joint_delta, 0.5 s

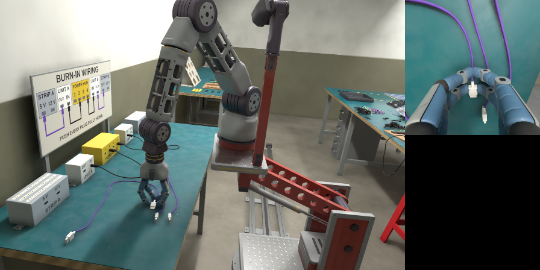R joints -52 39 123 -2 19 -128, 560 347 14, 0 -2 -100, -100 -2 1, 0, tips 19 -5 147, 18 5 147, -18 14 145, -18 -14 145. Torso joints 409. Base. Camera 363 1203 570, 5 -94 -34, -99 -8 6

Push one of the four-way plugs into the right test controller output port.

R508467510516520492500t500530479i500458467m500461475r500540474 B500500500
